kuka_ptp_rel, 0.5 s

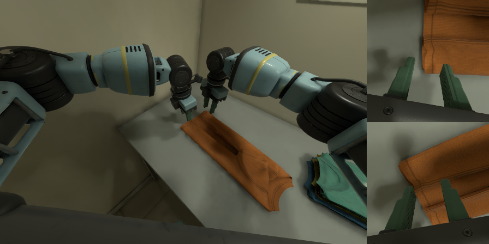R joints 121 9 -91 56 92 -89 -79, 636 -66 877, -1 3 -100, -82 -58 -1, 36. L joints 129 17 -103 83 95 -71 11, 581 33 879, 13 -13 -98, -81 -58 -4, 36. Torso joints 357. Base. Head 6 49. Camera 209 8 1255, 66 7 -75, 10 -99 0

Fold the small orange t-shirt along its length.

R: PTP_REL {A1 -0.35, A2 -9.29, A3 0.49, A4 -16.30, A5 -0.46, A6 -0.80, A7 -15.72}
L: PTP_REL {A1 -0.15, A2 1.80, A3 0.10, A4 2.70, A5 -1.33, A6 1.35, A7 9.97}
